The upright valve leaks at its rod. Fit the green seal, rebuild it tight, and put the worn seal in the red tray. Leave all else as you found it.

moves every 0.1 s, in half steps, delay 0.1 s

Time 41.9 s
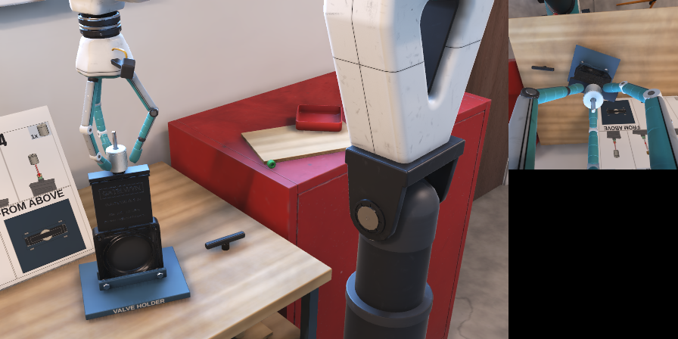C527 R439607470500600500400500499038t500474699i522513699m478513699e510533528

R501496498500646500500
R501498498500646500500
R500498496500646500500e499514497
R500500496501622498500
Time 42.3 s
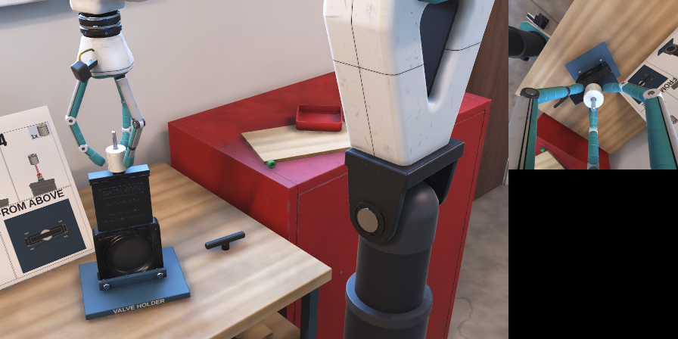C527 R439607470500600500431500572038t500474699i522513699m478513699e510535528

R499498497500578500500
hold
R499498497500512500500
hold
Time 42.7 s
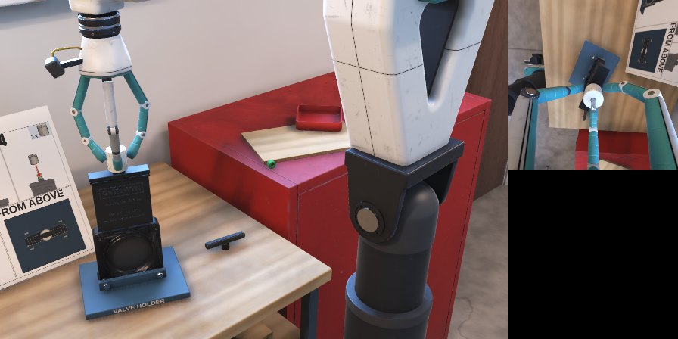C527 R439607470500600500477500597038t500475699i522513699m478513699e510536528

hold
Rt500501500i498499500m502499500
Rt500504500i496497500m504498500
Rm504498500
